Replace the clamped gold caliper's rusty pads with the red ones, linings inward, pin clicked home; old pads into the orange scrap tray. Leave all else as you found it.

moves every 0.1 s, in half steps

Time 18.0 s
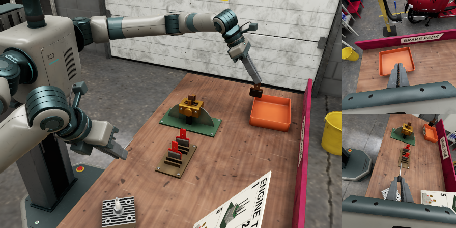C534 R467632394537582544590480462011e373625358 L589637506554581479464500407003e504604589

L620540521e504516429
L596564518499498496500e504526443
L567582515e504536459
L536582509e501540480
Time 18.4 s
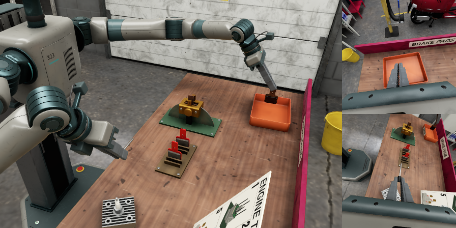C534 R467632394537582544590480462011e373625358 L604647508555581480465500406003e505607580

L513572504
L502552502
L498534502
L498520500
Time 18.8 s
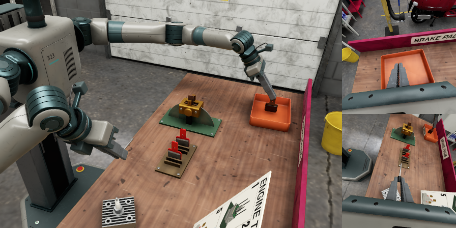C534 R467632394537582544590480462011e373625358 L606657509556580480465500406003e505612579

hold
L496504503
L496500503
hold
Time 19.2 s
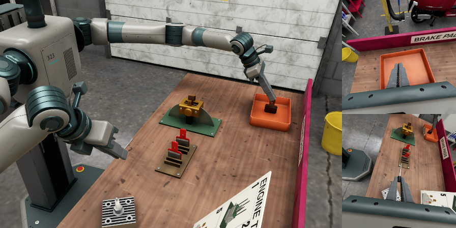C534 R467632394537582544590480462011e373625358 L606658509556580480465500406003e505613580

hold
L498500502
L502516500500500500515
hold
L500512502
hold
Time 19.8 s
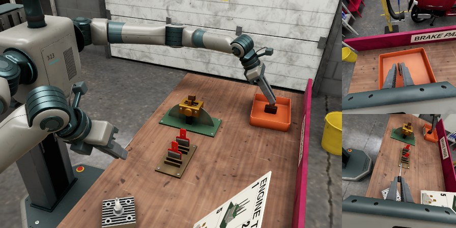C534 R467632394537582544590480462011e373625358 L606660508556581480465500406018e505614579

L497494505
L497476505
L496452503
L486418500
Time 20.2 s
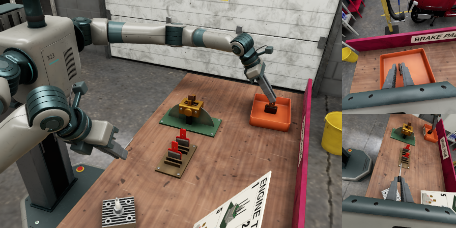C534 R467632394537582544590480462011e373625358 L606657508556580480465500406018e505613579

L465396495
L432398490e497450533
L399418484500502500500
L374448480
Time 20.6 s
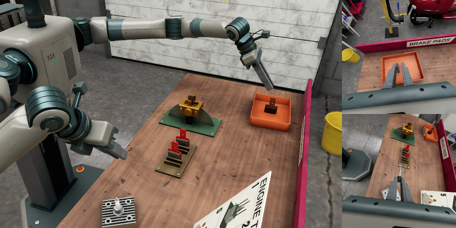C534 R467632394537582544590480462011e373625358 L597642507556580480465501406018e505605584

L361470478
L357482474500502502500
L355486475500504502500e495496535
L353486473e497492521
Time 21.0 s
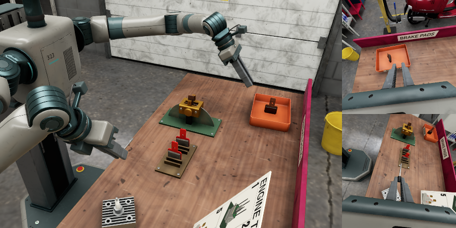C534 R467632394537582544590480462011e373625358 L574637502556580479464501407018e504604592

L353486475e498490512
L353486475e499488504
L353486475501502504500
L353486475501504504500
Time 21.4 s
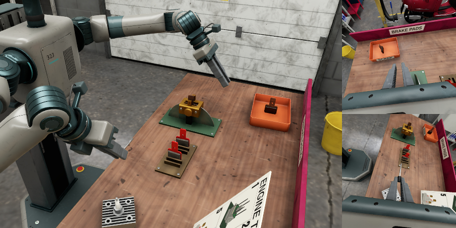C534 R467632394537582544590480462011e373625358 L551635498556580478463501407018e503602594

L353484475
L355486475
L361490476500502502500
L384504480e504492461
